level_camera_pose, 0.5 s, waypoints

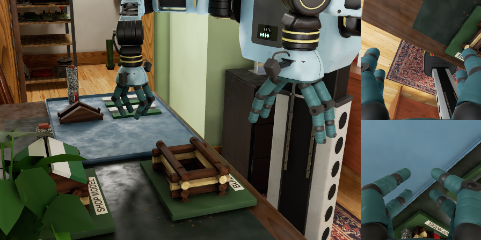R -126 412 1165, 2 100 0, 89 -2 -46, 27, tips 19 -22 130, 19 22 131, -19 22 131, -19 -22 131. L 197 272 721, 0 100 0, -72 0 69, 112, tips 19 66 131, 19 -66 131, -19 -66 131, -19 66 131. Base. Camera 527, 0 35 94, 100 -1 0
R469603541502600500589498454027t500500500i500500500m500500500r500500500 L549568430500600500428500569112t500500500i500500500m500500500r500500500 B500500500

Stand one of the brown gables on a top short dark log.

R431609581501600500547500412027
